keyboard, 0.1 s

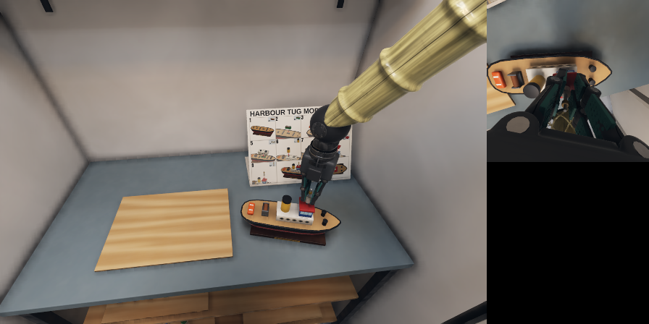R 195 490 434, 1 100 0, 87 -1 -49, 15. Camera 660, 0 65 76, 100 0 0

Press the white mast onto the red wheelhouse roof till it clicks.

> f3 x15
